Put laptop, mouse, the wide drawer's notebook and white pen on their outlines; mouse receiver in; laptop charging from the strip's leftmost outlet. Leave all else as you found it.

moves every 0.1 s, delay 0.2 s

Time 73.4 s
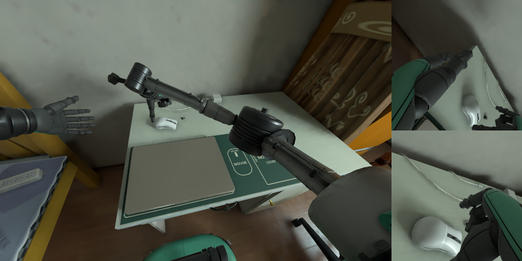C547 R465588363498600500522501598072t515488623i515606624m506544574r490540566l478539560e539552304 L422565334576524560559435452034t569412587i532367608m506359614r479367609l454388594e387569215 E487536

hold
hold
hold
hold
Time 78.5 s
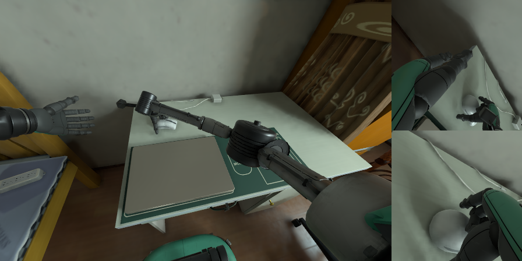C547 R463609366500600503508497600072t515488623i515606624m506544574r490540566l478539560e538559301 L422565334576524560559435452034t569412587i532367608m506359614r479367609l454388594e387569214 E487536

R500506500
R500499500
R500499499m500500502
hold
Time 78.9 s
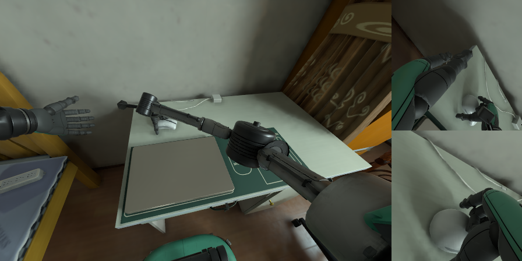C547 R463609366500600503508497600072t515488623i515606624m506544573r490540566l478539560e538559301 L422565335576524560559435452034t569412587i532367608m506359614r479367609l454388594e387569215 E487536

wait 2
R500500500
hold
Rt500511502i500496502
hold
Rt500510501i500496501
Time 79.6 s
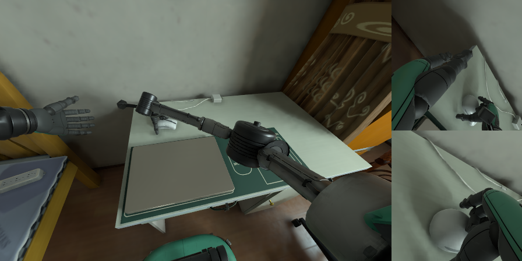C547 R463609366500600503508497600069t515490623i515605624m506544574r490540566l478539560e538559301 L422565334576524560559435452034t569412587i532367608m506359614r479367609l454388594e387569215 E487536

Rt500506500i500493500
Rt500505500i500493500
Rt500506500i500494500
Rt500507500i500494500
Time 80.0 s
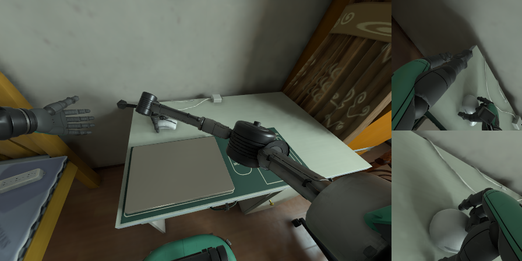C547 R463609366500600503508497600055t515501624i515597625m506544574r490540566l478539560e538559301 L422565334576524560559435452034t569412587i532367608m506359614r479367609l454388594e387569215 E487536

Rt500506500i500493500
Rt500505500i500494500
Rt500505500i500500501
Rt500504500i500501500
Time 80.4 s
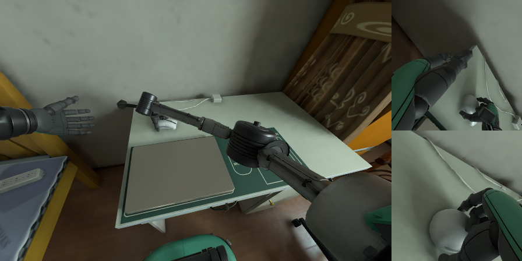C547 R463609366500600503508497600044t515508624i515590625m506544574r490540566l478539560e538559301 L422565334576524560559435452034t569412587i532367608m506359614r479367609l454388594e387569215 E487536

Rt500504500
Rt500501500i500498500
Rt500509500i500490501m500500498r500500498l500500498
Rt501516498i501482500m500500497r500500497l501500497
R500501500t501520497i501480499m500500497
Rt501520497i501480499m500500497r500500497l501501497
